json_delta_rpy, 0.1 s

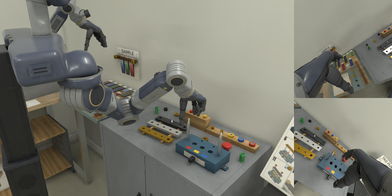R 473 -236 1106, 0 0 -100, 96 27 0, 85, tips 15 -3 125, 24 96 125, 6 97 125, -10 40 66, -22 40 59. L 323 328 1303, 0 0 -100, -97 -26 0, 96, tips 15 12 123, 21 -106 124, 4 -106 125, -13 -107 122, -28 -104 102. Base. Camera -94 -871 1555, 47 79 -40, 85 -52 -2

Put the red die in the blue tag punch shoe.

{"right": {"position": {"x": -0.1, "y": 0.7, "z": 0.2}}, "left": {"position": {"x": -0.1, "y": 0.8, "z": -0.2}}, "base": {"forward": 0.7, "left": 0.6, "turn_left": 2.7}}
